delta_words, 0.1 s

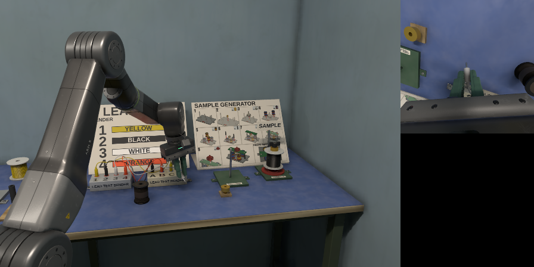R -68 450 1018, 11 99 11, -85 15 -51, 11. Base. Camera 535, 0 29 96, 100 0 0

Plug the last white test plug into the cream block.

R left 2 up 7 away 23 tipaway 12 cw 4 tipleft 7 close 11 B500500500
